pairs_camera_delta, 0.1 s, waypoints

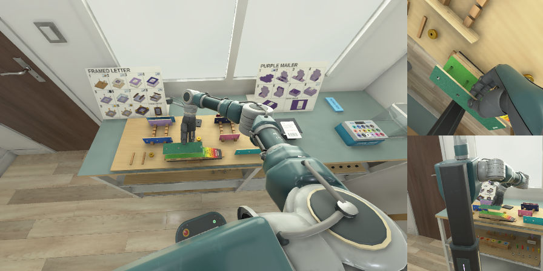R -97 37 666, -2 93 -36, -22 34 91, 0, tips 15 40 124, 20 56 125, 4 53 125, -13 50 121, -27 51 109. Base. Head -18 56. Camera 1466, 0 -56 -83

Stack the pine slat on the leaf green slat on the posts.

position x=+0 y=+3 z=+5 rotation rx=+0.2 ry=+0.1 rz=+0.0 thumb thumb_x=-1 thumb_y=+14 thumb_z=-5 index index_x=+0 index_y=-8 index_z=-3 middle middle_x=+0 middle_y=-4 middle_z=-2 ring ring_x=+0 ring_y=-2 ring_z=-1 little little_x=-1 little_y=+2 little_z=+0 | base forward=-1 left=+0 turn_left=+0.0 | head pan=+0.6 tilt=-0.1
